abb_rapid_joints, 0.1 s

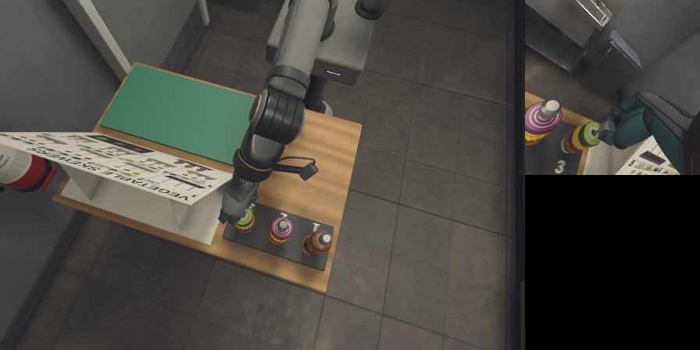R joints -8 44 -7 61 -16 43 34, 676 14 181, 0 0 -100, 93 -35 0, 14, tips 13 26 104, 16 53 105, 2 51 105. Torso joints 547. Base. Camera 771 81 690, -33 -10 -94, -32 95 1
MoveAbsJ [-8.3,43.7,-6.9,61.0,-15.6,42.7,33.9], vmax, fine, tool0;
g_MoveTo 13.7;
Set_thumb [13.4,25.9,104.3];
Set_index [16.0,53.3,105.4];
Set_middle [2.5,51.2,104.8];
Set_torso [546.6];
Set_base [0.0,0.0,0.0];

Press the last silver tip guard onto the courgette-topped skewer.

MoveAbsJ [-8.5,44.2,-7.2,62.3,-15.9,40.9,34.6], vmax, fine, tool0;
g_MoveTo 0.0;
Set_thumb [15.3,44.0,98.2];
Set_index [17.0,39.2,100.5];
Set_middle [3.6,46.3,102.9];
Set_base [0.0,0.1,0.0];
